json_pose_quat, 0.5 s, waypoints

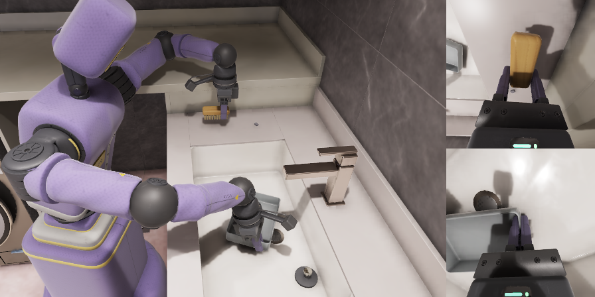R 522 -44 593, 32 -4 -95, -11 -99 1, 2. L 363 296 744, -1 -1 -100, -25 97 -1, 32. Camera 522 -552 1300, -14 76 -63, 98 19 1
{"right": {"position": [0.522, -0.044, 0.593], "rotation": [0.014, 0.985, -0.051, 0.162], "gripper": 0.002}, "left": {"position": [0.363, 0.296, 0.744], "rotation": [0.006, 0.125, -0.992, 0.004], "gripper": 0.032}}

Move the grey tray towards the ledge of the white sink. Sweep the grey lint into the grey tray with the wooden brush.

{"right": {"position": [0.533, 0.055, 0.592], "rotation": [-0.023, 0.976, 0.136, 0.170], "gripper": 0.000}, "left": {"position": [0.464, 0.341, 0.739], "rotation": [0.002, 0.089, -0.996, 0.001], "gripper": 0.000}}
